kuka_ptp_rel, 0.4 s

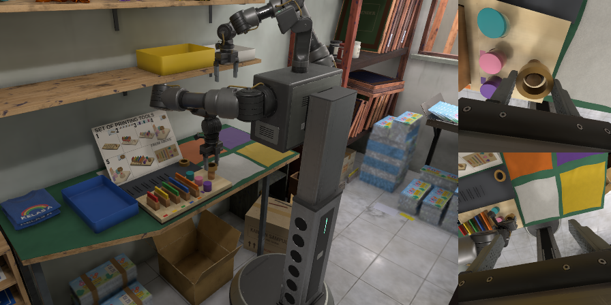R joints 153 -8 -135 96 -25 57 -157, 457 6 490, 0 0 -100, 0 -100 0, 110. L joints 87 24 -116 126 -69 -18 11, 370 178 101, 0 1 -100, 3 -100 -1, 57. Torso joints 821. Base. Camera -699 1100 895, 64 -62 -46, -69 -72 2

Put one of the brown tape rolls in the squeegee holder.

L: PTP_REL {A1 -1.38, A2 -0.06, A3 -0.39, A4 -1.18, A5 0.49, A6 -1.15, A7 -1.10}
L: GRIP(51.2)
